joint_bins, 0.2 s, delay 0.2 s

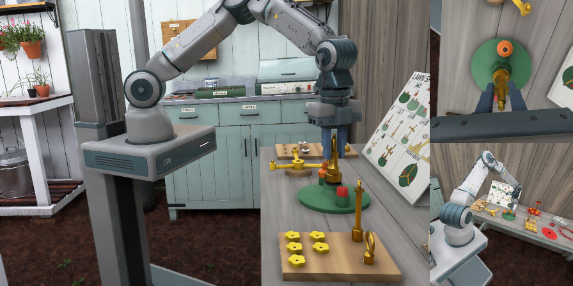R joints -31 50 -48 90 42 59 16, 625 3 118, 0 0 -100, 72 69 0, 25. Torso joints 524. Base. Camera 811 -814 365, -52 82 -25, 85 52 -7

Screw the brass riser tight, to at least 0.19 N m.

120 137 112 128 142 136 210 35 128 128 128 128
